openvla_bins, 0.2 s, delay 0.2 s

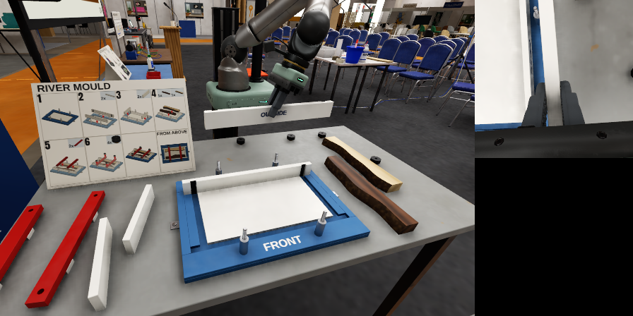R 94 -132 634, -41 83 39, -30 -52 80, 15. Base. Camera 437, 3 -85 -53

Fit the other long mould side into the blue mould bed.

128 165 109 127 131 128 0 128 128 128
